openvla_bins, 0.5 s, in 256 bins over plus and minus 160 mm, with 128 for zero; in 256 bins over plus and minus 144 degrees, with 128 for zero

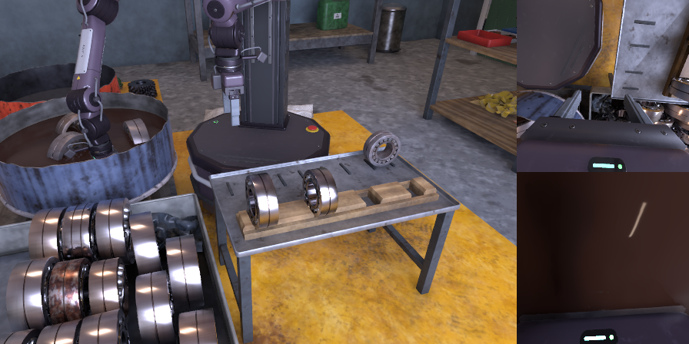R -476 41 1223, 1 86 52, -61 -40 68, 24. L -72 -154 1014, 1 85 52, 29 50 -82, 80. Base. Camera 872, -1 -85 -52

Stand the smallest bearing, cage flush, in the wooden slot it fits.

128 128 128 127 88 103 138 128 128 128 128 128 128 184 128 128 128
